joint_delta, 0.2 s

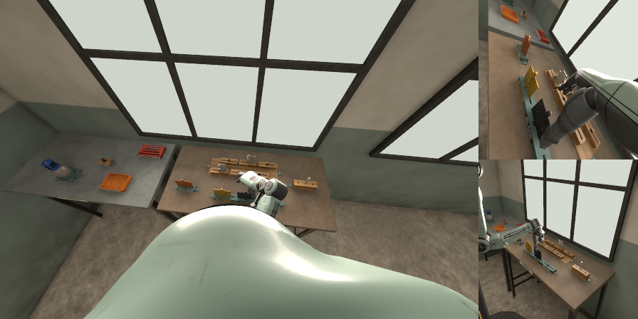R joints 40 -8 119 38 -92 -60, 435 -118 999, 7 4 -100, 88 46 8, 115, tips 20 -12 148, 28 124 150, 8 122 150, -13 49 79. Torso joints 826. Base. Camera 100 -14 1795, 55 -11 -83, -19 -98 0

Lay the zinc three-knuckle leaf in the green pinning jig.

R500500500500500500501t500499500i503502500m500504499r500500500 B500500500
